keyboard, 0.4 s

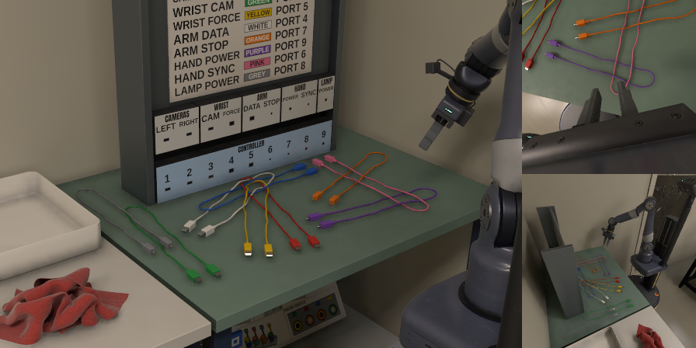R 377 627 1613, -40 90 19, 41 -1 91, 28. Base. Camera 795, 1 40 91, 100 -2 0

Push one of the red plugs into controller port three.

> a72 f17 s34 q28 j1
